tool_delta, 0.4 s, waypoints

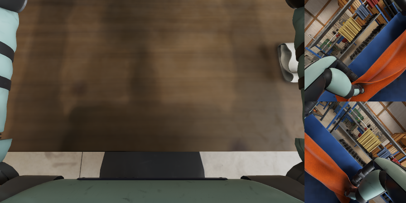R 84 192 581, -3 97 24, -4 -24 97, 4, tips 12 24 105, 18 39 104, 4 43 105. L -84 192 580, 2 97 24, -2 24 -97, 3, tips 10 -29 105, 14 -43 105, 4 -45 104. Base. Head 0 55. Camera 256, 0 98 21, 100 0 0

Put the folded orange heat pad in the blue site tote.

R500480521506499500496t502518494i498489495m500496498 L500520521494500501497t505480493i503513495m500503499 B500500500
